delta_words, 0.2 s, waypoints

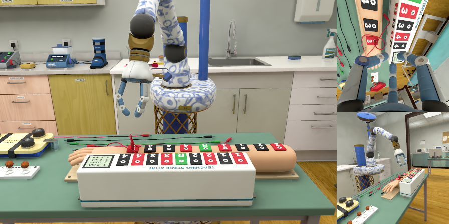R -106 261 725, -12 94 -31, -36 -33 -87, 23, tips 0 -20 146, 17 10 146, -17 10 146. Base. Camera 1297, -1 34 94, 100 2 0

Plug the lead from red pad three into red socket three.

R left 27 down 16 away 23 tipaway 7 cw 5 tipright 3 open 1t500500500i501500500m500500500 B500500500
